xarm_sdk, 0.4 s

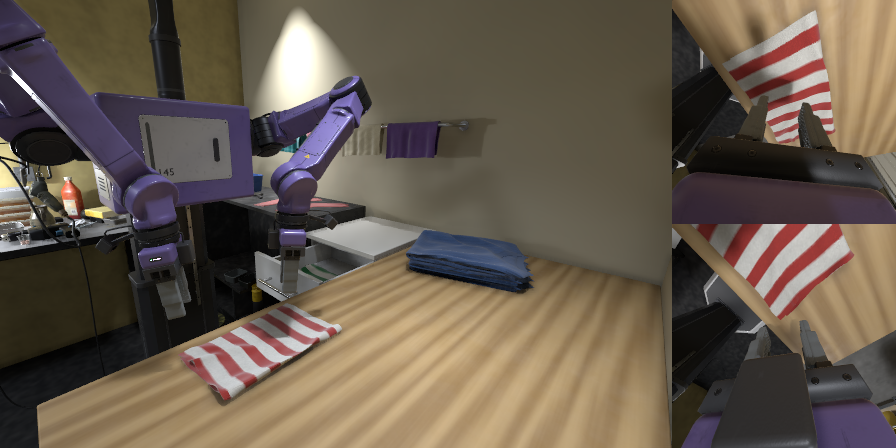R 339 -132 939, 7 10 -99, 86 -50 2, 44. L 413 65 940, -2 -10 -100, 85 -52 3, 44. Base. Camera 900 -298 1230, -67 70 -26, 72 69 1
right.set_servo_cartesian([338.9, -131.7, 938.8, 179.1, -6.9, 59.8])
right.set_gripper_position(398)
left.set_servo_cartesian([413.0, 65.2, 940.2, 178.3, 5.4, 58.2])
left.set_gripper_position(394)
base.move(0.0, 0.0, 0.0)

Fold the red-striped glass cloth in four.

right.set_servo_cartesian([342.4, -132.0, 933.3, 178.3, -2.9, 43.1])
left.set_servo_cartesian([441.6, 19.7, 937.1, 179.8, 0.7, 41.2])
base.move(-0.1, 0.0, 0.0)
